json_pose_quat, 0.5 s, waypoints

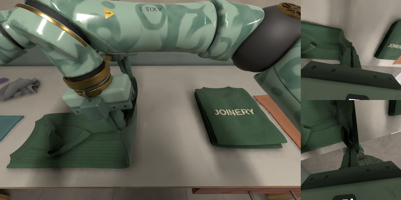R 355 72 1037, -1 -18 -98, -1 -98 18, 3. L 562 76 1040, 0 -18 -98, 2 -98 18, 4. Base. Head 0 45. Camera 183 -2 1291, 71 0 -71, 0 -100 0
{"right": {"position": [0.355, 0.072, 1.037], "rotation": [0.089, 0.996, -0.004, -0.006], "gripper": 0.003}, "left": {"position": [0.562, 0.076, 1.040], "rotation": [0.092, 0.996, 0.009, -0.001], "gripper": 0.004}, "base": [0.000, 0.000, 0.000], "head": [-0.001, 0.785]}

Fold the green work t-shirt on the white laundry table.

{"right": {"position": [0.355, 0.073, 1.037], "rotation": [0.091, 0.996, -0.004, -0.006], "gripper": 0.002}, "left": {"position": [0.562, 0.077, 1.040], "rotation": [0.094, 0.996, 0.009, -0.001], "gripper": 0.000}, "base": [0.000, 0.122, -0.001], "head": [-0.001, 0.788]}
